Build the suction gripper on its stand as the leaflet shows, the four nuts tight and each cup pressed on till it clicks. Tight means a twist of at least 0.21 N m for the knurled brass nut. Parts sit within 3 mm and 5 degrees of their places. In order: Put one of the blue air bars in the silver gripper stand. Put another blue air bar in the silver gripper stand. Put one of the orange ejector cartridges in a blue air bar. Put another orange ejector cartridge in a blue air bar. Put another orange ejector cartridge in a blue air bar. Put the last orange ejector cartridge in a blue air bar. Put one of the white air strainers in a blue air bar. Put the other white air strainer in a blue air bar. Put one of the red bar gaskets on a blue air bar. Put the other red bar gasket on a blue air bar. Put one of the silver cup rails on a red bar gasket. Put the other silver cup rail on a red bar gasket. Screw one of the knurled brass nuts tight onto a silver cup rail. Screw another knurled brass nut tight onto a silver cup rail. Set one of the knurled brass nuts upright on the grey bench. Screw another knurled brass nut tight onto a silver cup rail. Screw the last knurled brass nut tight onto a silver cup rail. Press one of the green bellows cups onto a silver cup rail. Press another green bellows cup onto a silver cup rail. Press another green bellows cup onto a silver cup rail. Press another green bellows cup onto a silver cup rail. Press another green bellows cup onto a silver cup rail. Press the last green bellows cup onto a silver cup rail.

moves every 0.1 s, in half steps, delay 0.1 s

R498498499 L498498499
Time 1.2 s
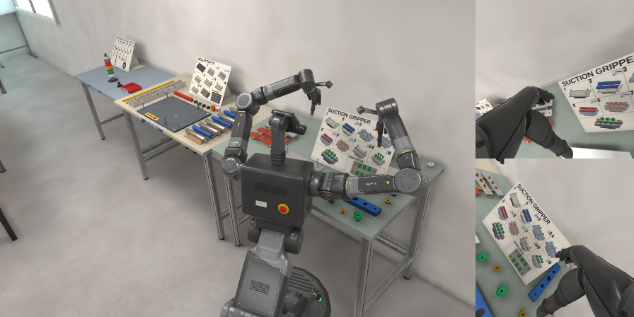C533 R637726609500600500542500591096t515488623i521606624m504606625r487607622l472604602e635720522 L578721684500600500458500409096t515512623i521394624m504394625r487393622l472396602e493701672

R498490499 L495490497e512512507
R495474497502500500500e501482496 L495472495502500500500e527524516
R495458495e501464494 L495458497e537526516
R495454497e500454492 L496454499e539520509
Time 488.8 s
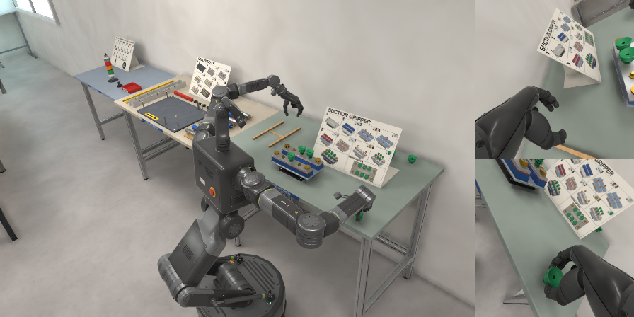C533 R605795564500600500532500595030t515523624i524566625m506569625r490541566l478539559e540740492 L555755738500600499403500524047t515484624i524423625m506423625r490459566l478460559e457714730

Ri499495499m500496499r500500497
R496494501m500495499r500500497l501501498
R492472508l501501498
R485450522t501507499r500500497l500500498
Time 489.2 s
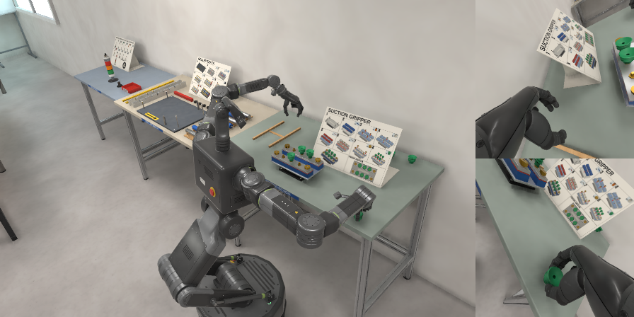C533 R604795564500600500532500595027t515524624i523566625m506567625r490541562l479540556e540740492 L555755738500600499403500524047t515484624i524423625m506423625r490459566l478460559e457714730

R470444546m500497499l500500498
R455450570r500501497l500500498
R446458585
R443464590t500508499i500495499m500496499r500501497l500501498
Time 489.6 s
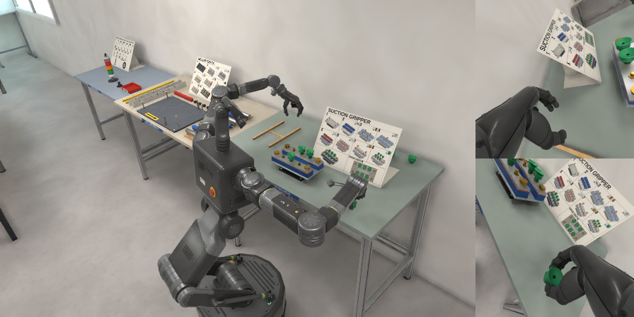C533 R598784575500600500532500595026t516525624i523565625m506567625r490541559l479540553e541739493 L555755738500600499403500524047t515484624i524423625m506423625r490459566l478460559e457714730

R441466590
R443468590
R443468590r500501499l500501499e545478541
R441468590e548472548
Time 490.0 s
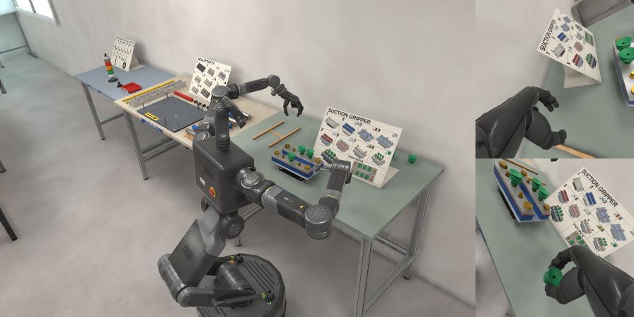C533 R586778594500600500532500595025t515525624i524565625m507566625r490542557l478541552e548737498 L555755738500600499403500524047t515484624i524423625m506423625r490459566l478460559e457714730

R441468588e550468556
R443470588e550468564
R445468589
R443468590
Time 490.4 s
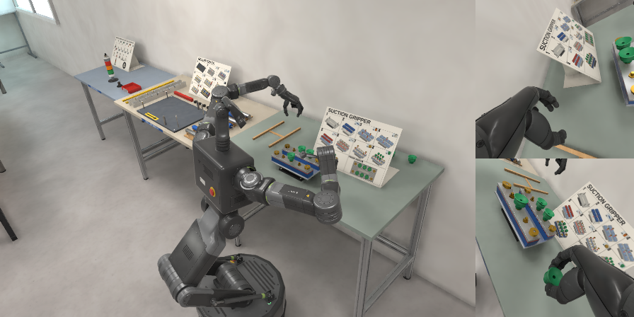C533 R575772612500600500532500595025t515525624i524564625m507566625r490542556l478542551e558731510 L555755738500600499403500524047t515484624i524423625m506423625r490459566l478460559e457714730

R441468588
R443468588e537456594
R443470588
R445470589t502508498m499497499r500501499
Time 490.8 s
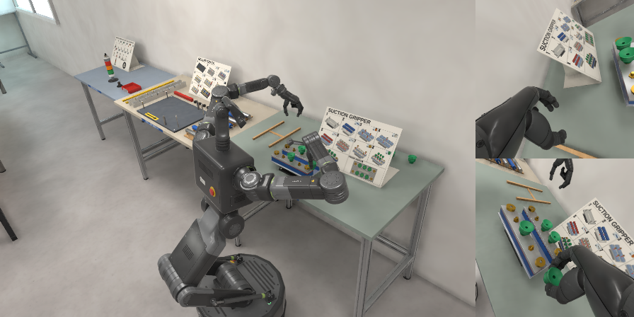C533 R563766631500600500532500595025t515525624i524564625m507566625r490542556l478542551e568723527 L555755738500600499403500524047t515484624i524423625m506423625r490459566l478460559e457713730

R448480582
R452492573e510470592
R467512549e507488562
R483526525e504500534
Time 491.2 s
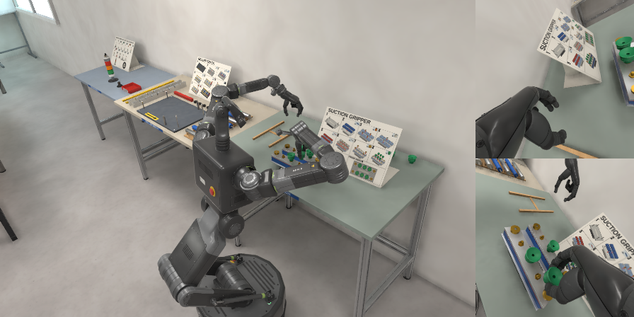C533 R553763648500600500532501595024t516526624i524565625m506566625r490543556l478542551e572716547 L555755739500600499403500524047t515484624i524423625m506423625r490459566l478460559e457713730

R495528505e505512511
R498516499e503512505
R499512494e502512501
R500504498
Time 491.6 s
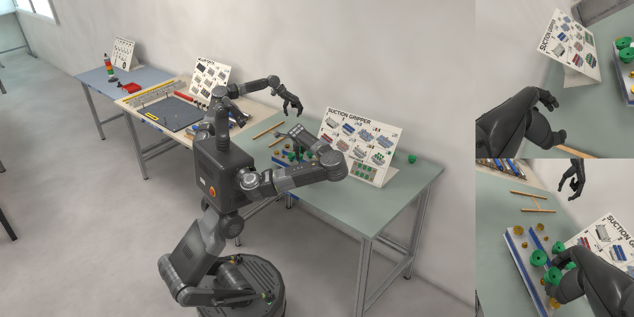C533 R552768649500600500532500595024t516526624i524565625m506566625r490543556l478542551e573717552 L555755738500600499403500524047t515484624i524423625m506423625r490459566l478460559e457714730

R500502498
Rt500506499
hold
hold
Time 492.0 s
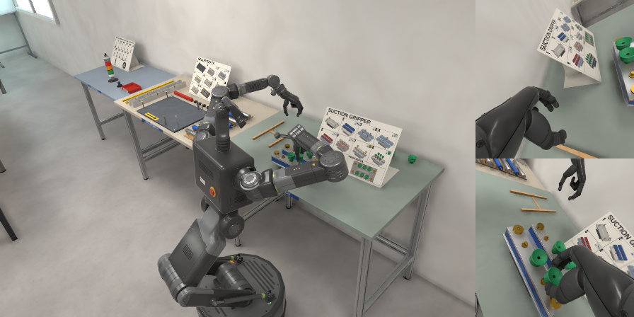C533 R552769650500600500532500595024t516526624i524565625m506566625r490543556l478542551e573717552 L555755739500600499403501524047t515484624i524423625m506423625r490459566l478460559e457714730

Rt500508499i499495499m500496499
hold
R498498499500500498500
hold
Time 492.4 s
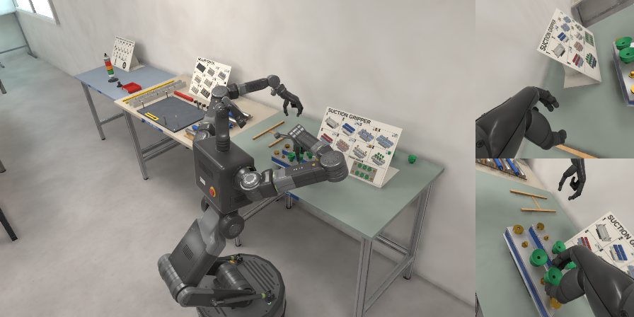C533 R552769649500600500532500595024t515526625i524564625m506566625r490543556l478542551e573718552 L555755739500600499403501524047t515484624i524423625m506423625r490459566l478460559e457714730

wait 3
R499498496
R501500496
R501500496
hold
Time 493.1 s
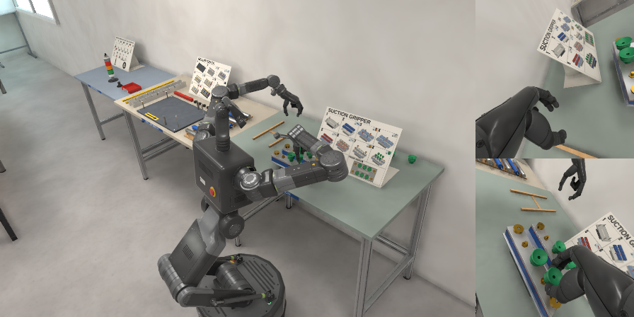C533 R552769649501600500532500595024t515526625i524564625m506565625r490543556l478542551e573717552 L555755739500600499403501524047t515484624i524423625m506423625r490459566l478460559e457714730

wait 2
R499498496
R499496496502502501500
R497498497
R497500497
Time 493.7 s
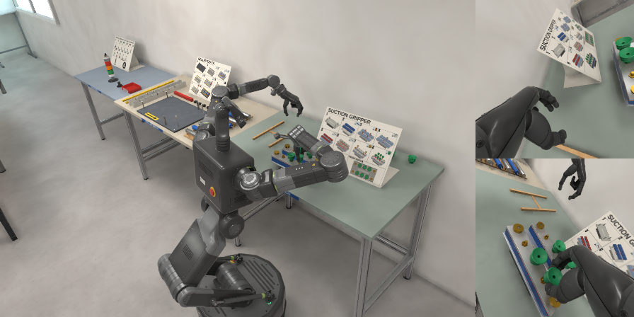C533 R552769649500600500532500595024t515526625i524564625m506565625r490543556l478542551e573718551 L555755739500600499403501524047t515484624i524423625m506423625r490459566l478460559e457714730

R500504498
R500506498
R500508498
R497508497
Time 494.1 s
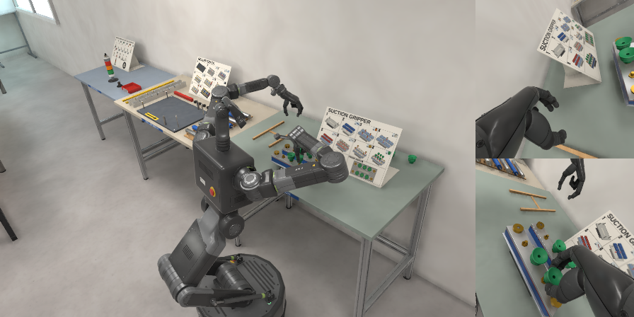C533 R552770649500600501533499595024t515526625i524564625m506565625r490543556l478542551e573718551 L555755739500600499403501524047t515484624i524423625m506423625r490459566l478460559e457714730

hold
hold
R500506498
hold
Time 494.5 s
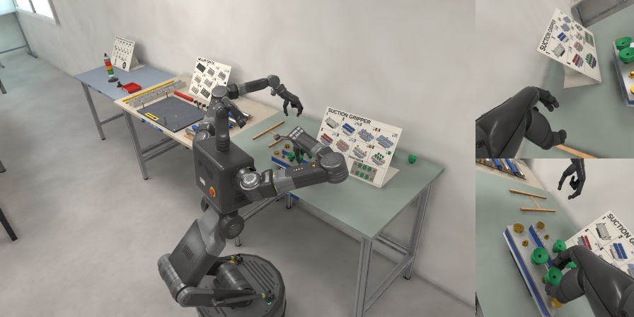C533 R552770649500600501533499595023t515526625i524564625m506565625r490543556l478542551e573719551 L555755738500600499403501524047t515484624i524423625m506423625r490459566l478460559e457714730

hold
R500498498
R500492498
R500490498
